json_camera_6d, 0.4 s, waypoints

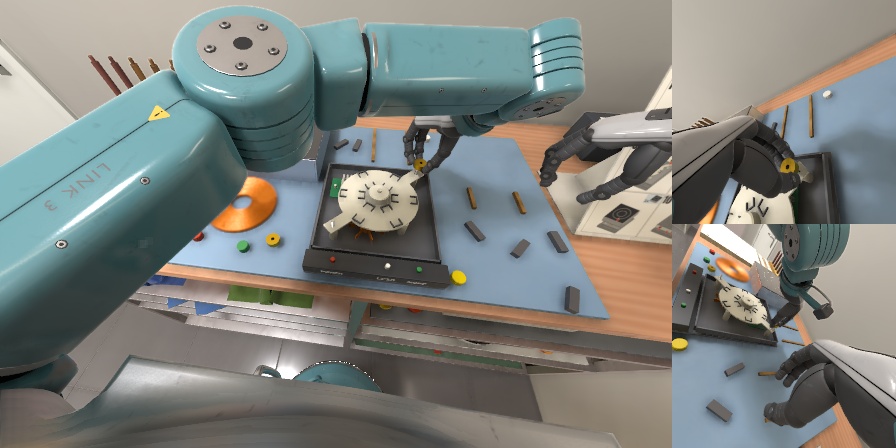R 359 -59 346, 0 57 82, -62 -64 45, 35, tips 15 22 125, 24 72 125, 6 72 125. L 172 -123 449, 0 57 82, 45 73 -51, 18, tips 15 -31 124, 24 -63 125, 6 -64 125. Base. Camera 389, 0 -57 -82
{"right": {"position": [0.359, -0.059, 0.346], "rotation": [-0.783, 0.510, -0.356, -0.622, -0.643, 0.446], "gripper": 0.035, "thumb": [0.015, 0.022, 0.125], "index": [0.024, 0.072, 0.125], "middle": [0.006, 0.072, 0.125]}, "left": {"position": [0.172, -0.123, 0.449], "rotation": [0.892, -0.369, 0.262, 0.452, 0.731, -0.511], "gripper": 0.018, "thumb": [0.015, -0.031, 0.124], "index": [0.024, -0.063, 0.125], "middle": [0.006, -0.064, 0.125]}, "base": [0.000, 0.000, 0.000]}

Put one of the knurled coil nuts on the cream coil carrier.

{"right": {"position": [0.359, -0.059, 0.347], "rotation": [-0.783, 0.510, -0.356, -0.622, -0.643, 0.446], "gripper": 0.034, "thumb": [0.015, 0.021, 0.124], "index": [0.024, 0.071, 0.125], "middle": [0.006, 0.072, 0.125]}, "left": {"position": [0.172, -0.118, 0.457], "rotation": [0.892, -0.369, 0.262, 0.452, 0.731, -0.510], "gripper": 0.003, "thumb": [0.017, -0.047, 0.119], "index": [0.022, -0.055, 0.123], "middle": [0.006, -0.058, 0.123]}, "base": [0.000, 0.000, 0.000]}
